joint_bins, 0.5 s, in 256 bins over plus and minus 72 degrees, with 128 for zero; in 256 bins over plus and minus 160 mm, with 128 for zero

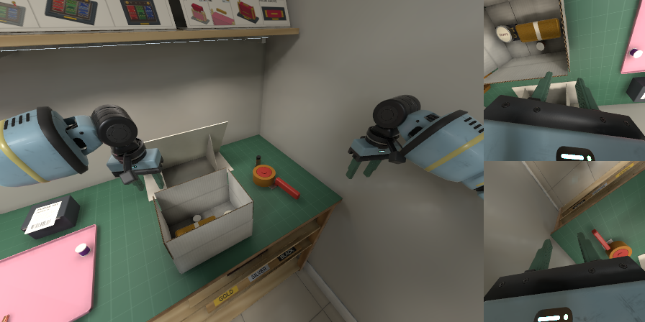R joints 85 53 -58 83 76 -104 21, 530 -399 245, 3 0 -100, -8 100 0, 50. L joints 105 46 -89 99 86 -88 58, 513 241 246, 13 0 -99, -8 100 -1, 46. Torso joints 491. Base. Camera 135 -5 626, 78 -4 -62, -6 -100 0

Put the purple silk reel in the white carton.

128 128 128 128 128 128 128 116 124 154 128 134 130 135 71 106 128 128 128 128
